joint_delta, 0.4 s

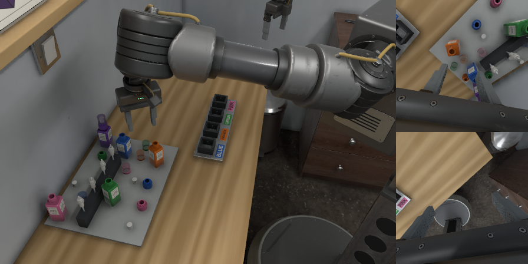R joints 107 33 -112 99 -75 12 155, 541 -265 203, 0 0 -100, 0 -100 0, 110. L joints 111 48 -127 97 -67 12 112, 525 413 169, 0 0 -100, 42 91 0, 55. Torso joints 768. Base. Camera -69 847 815, 48 -55 -68, -73 -68 3

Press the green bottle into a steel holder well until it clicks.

R499500500500501499500500 L502609475440484489554500 T501 B500500500
